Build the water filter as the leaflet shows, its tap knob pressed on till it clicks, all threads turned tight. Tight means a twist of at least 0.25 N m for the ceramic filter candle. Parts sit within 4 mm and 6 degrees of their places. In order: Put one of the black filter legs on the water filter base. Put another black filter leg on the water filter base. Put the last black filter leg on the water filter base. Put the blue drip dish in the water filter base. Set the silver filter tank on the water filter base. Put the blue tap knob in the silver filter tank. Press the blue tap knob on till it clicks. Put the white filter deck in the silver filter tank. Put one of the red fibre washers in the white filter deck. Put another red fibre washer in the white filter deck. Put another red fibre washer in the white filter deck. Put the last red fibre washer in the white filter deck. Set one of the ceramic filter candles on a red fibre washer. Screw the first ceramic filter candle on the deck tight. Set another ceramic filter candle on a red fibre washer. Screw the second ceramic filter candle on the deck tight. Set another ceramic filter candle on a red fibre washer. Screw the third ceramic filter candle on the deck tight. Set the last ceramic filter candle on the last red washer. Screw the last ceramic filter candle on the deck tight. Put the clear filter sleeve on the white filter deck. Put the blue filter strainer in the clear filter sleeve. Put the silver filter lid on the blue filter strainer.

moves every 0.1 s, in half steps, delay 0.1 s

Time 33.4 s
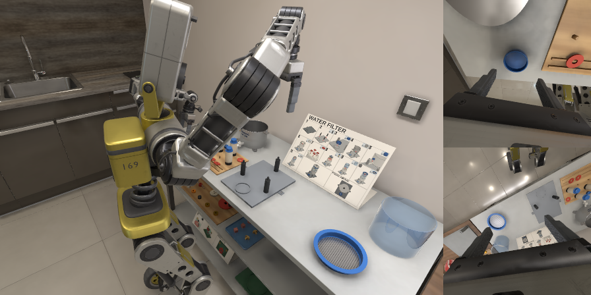C532 R544569422500600500460500592110e515537360 L449676572477597487548499412084e400601549

L500518500
hold
hold
L502506497
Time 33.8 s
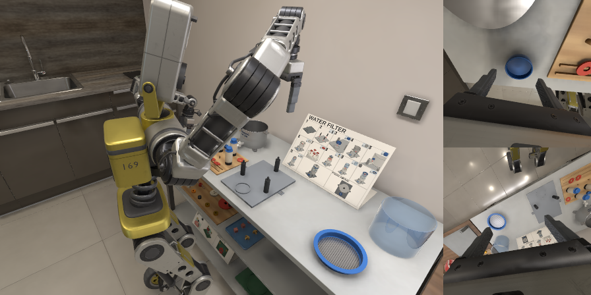C532 R544569422500600500460500592110e515537360 L448683574477597487548500412084e402601550

L503514495501498498500
L502524497
L500532500
L500532500
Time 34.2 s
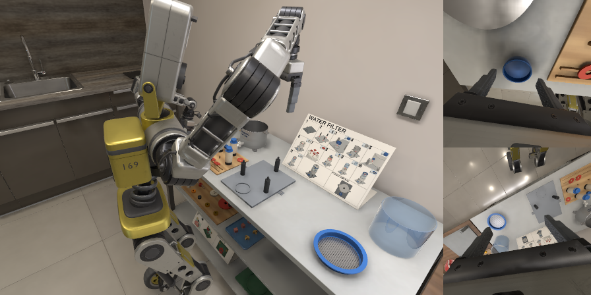C532 R544569422500600500460500592110e515537360 L448686573478597488549500413084e403601550

L500526500
L500514500
hold
hold
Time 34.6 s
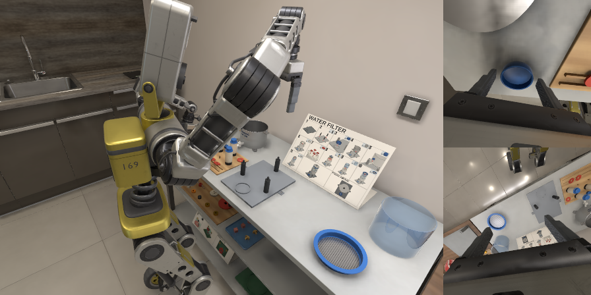C532 R544569422500600500460500592110e515537360 L448692573478597488549500413084e406601551

L502500501500500500477
hold
L500500500
hold
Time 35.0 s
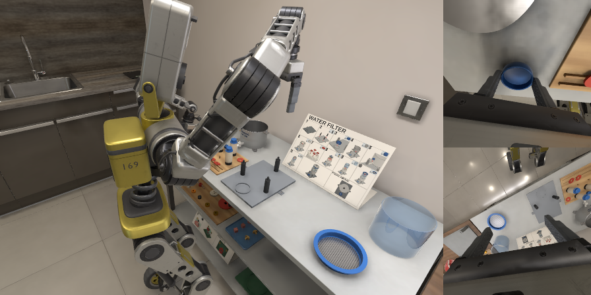C532 R544569422500600500460500592110e515537360 L448692574478597488549500413065e406601551

L500494500
L504472497500500500495
L509446487
L530434457500496500500
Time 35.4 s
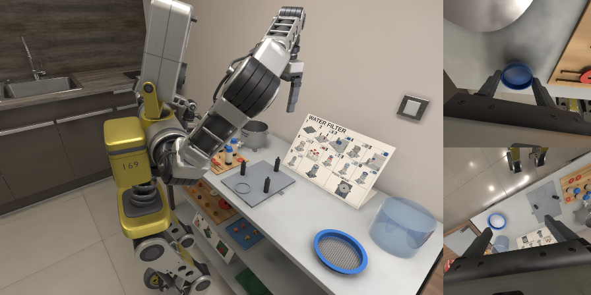C532 R544569422500600500460500592110e515537360 L449687573478597488549500413065e405601551

L555438430499494502500
L569456412499492502500
L577474403500490500500
L579486398500488500500
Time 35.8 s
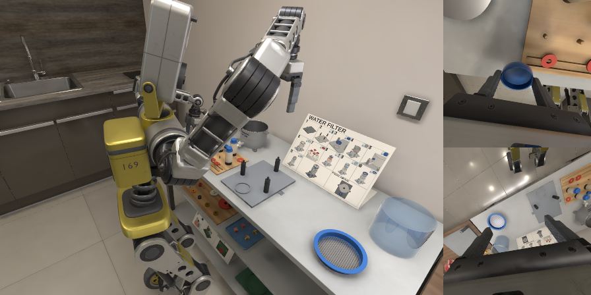C532 R544569422500600500460500592110e515537360 L461676557478597487553501415065e404600551

L579494398498488499500
L579498399498488499500e585488520
L579498398498486499500e596486517
L579496398500486500500e603490504
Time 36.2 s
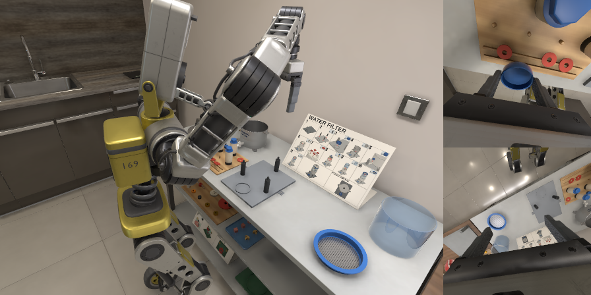C532 R544569422500600500460500592110e515537359 L476674537479597485559501420065e420598555

L577496398500486500500e606494499
L579496399498486499500
L579496399498486499500
L579496398500486500500
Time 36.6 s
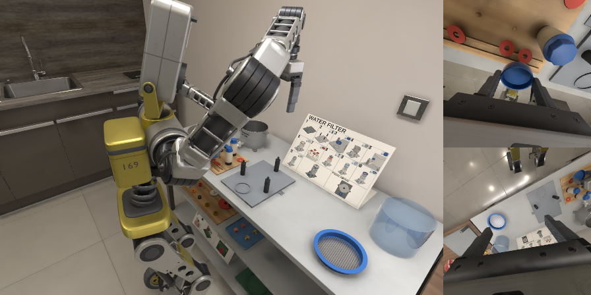C532 R544569422500600500460500592110e515537360 L496674511481597483568501427065e444597555

L581496399500486500500
L581498399498486499500e605502451
L579500399499488497500e602500440
L578508401501490498500
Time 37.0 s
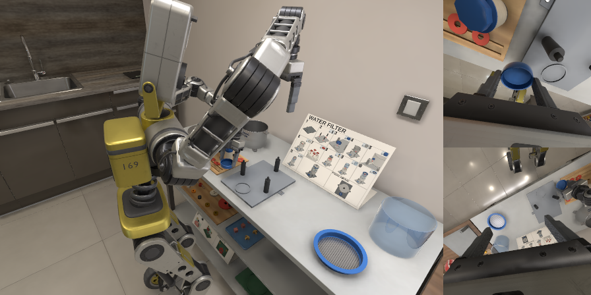C532 R544569422500600500460500592110e515537360 L514673488483597481576501434065e469597546

L576520405500490500500
L561540422498492499500
L542556445
L522552473
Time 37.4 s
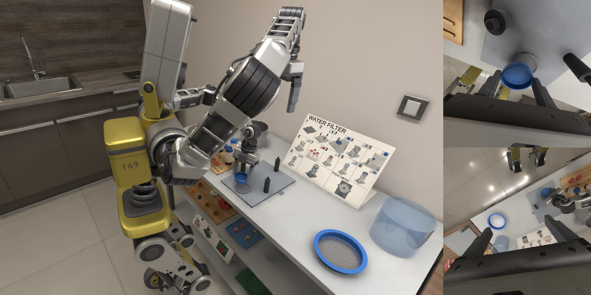C532 R544569422500600500460500592110e515537360 L529679469484597480579501439065e488602530

L507538495501498498500
L501518503
hold
hold
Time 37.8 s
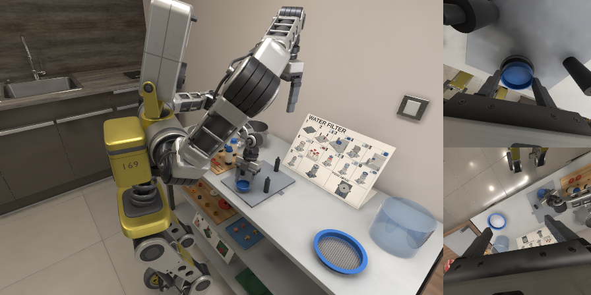C532 R544569422500600500460500592110e515537360 L530686467485597480580500440065e491607526

hold
hold
L501500503
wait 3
L499506502498500499500
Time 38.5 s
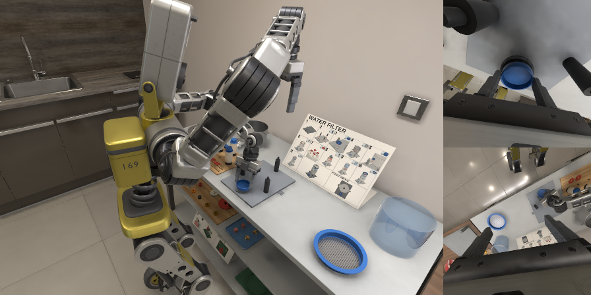C532 R544569422500600500460500592110e515537360 L530686467485597480580500440065e491607526

L498512503
L498516503
L499516502
L498510499
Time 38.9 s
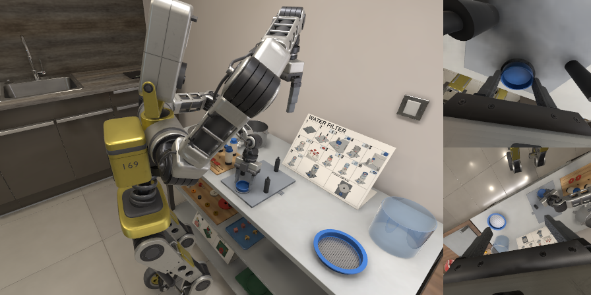C532 R544569422500600500460500592110e515537360 L530689468485597479580500440065e491608526

hold
hold
L498506499500502500515
hold
L501502498
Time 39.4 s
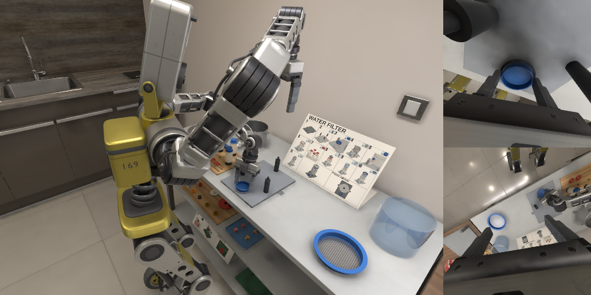C532 R544569422500600500460500592110e515537360 L530689468485597480580500440080e491609526

hold
L500486500
L500464500
L501436507500502500500
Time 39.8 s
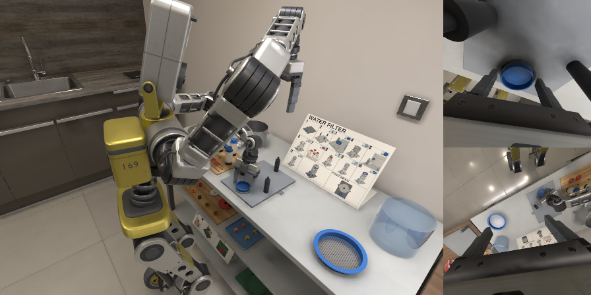C532 R544569422500600500460500592110e515537360 L530688468485597480579500439080e491608526

L503410520500506500500
L502404547501520498500
L504418580505540496500
L508440605505554496500
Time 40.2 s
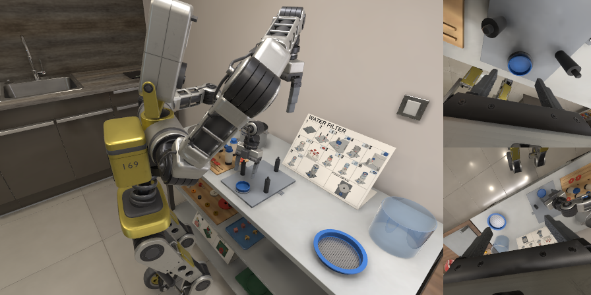C532 R544569422500600500460500592110e515537360 L531673471485597480577499436080e488599531

L511462620506562494500
L512476628505568491500
L511486629505574491500
L511490629503578490500e461490529
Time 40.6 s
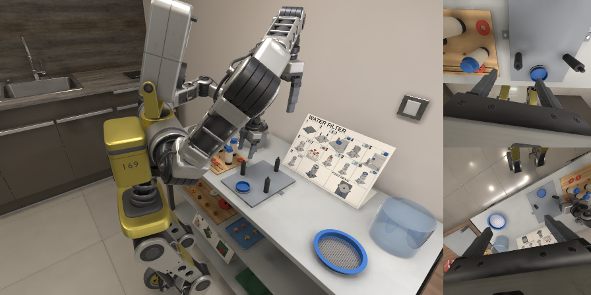C532 R544569422500600500460500592110e515537360 L533661499484598492538499407080e480594538

L513492629501578489500e463488525
L514492627500578488500e463500525
L514490624500578488500e467506523
L513490626499574490500e472504517
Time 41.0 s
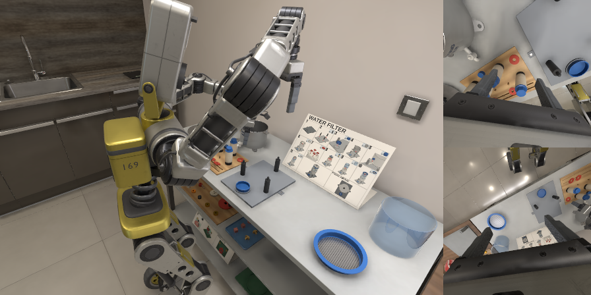C532 R544569422500600500460500592110e515537360 L536659527490600501480499402080e472592544

L514492624496570491500e481506510
L514498620495562493500
L512510614497554494500
L509526587497540496500
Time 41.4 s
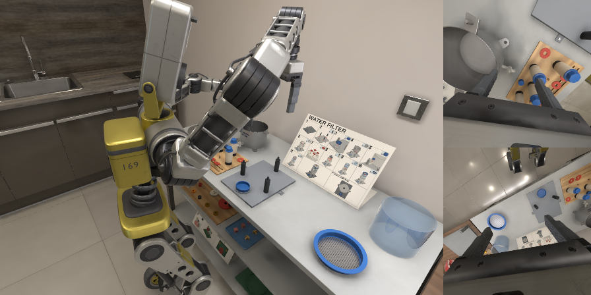C532 R544569422500600500460500592110e515537360 L538657555498600501434500425080e468594546

L504540546499520497500
L503534515
L501516503
hold
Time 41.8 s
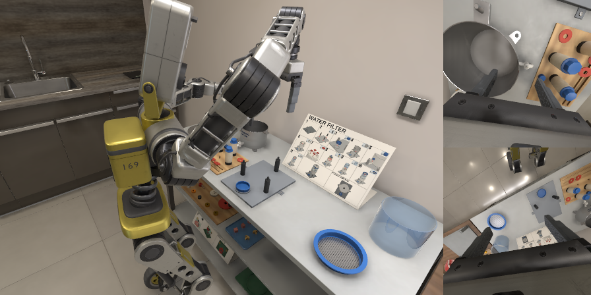C532 R544569422500600500460500592110e515537360 L539664568500600500421500439080e471599545

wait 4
L501500498
hold
hold
hold
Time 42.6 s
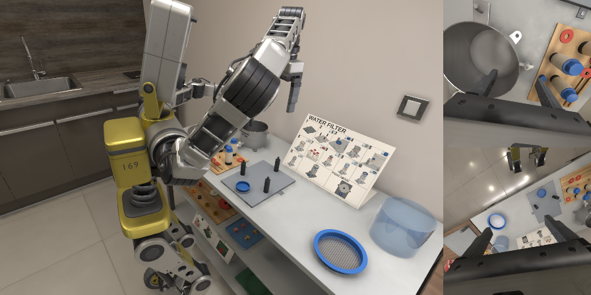C532 R544569422500600500460500592110e515537360 L539664568500600500421500439080e471599545

L500510500500502500460
L497522501499502502460
L497534501499500502460
L500544500500500500481
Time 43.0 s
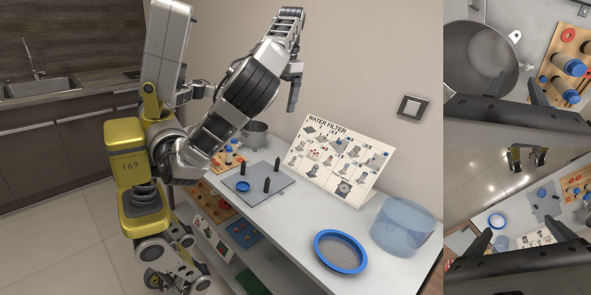C532 R544569422500600500460500592110e515537360 L539667568500600500420500439038e472600544

L500548500
L500544500
L500536500
L500528500
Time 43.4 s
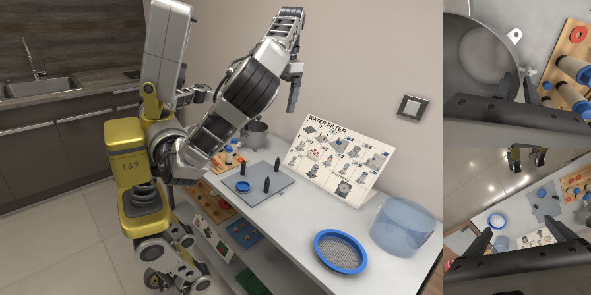C532 R544569422500600500460500592110e515537360 L539677568500600500420500439028e473605543

L500514500
hold
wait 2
L500500500500500500472
hold
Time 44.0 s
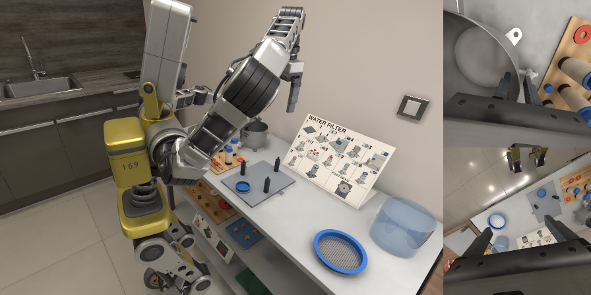C532 R544569422500600500460500592110e515537360 L539680567500600500420500439028e474607542

hold
hold
hold
hold
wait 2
